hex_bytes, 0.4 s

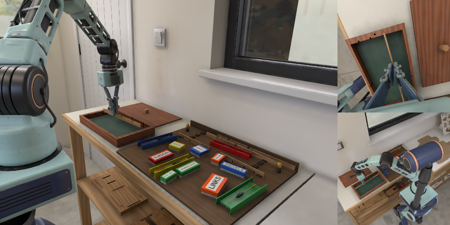R -242 370 1048, 5 100 -4, 74 -1 67, 3. Base. Camera 433, 0 34 94, 100 -1 0

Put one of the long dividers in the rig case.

80D80C8577FF876814FFF800800800
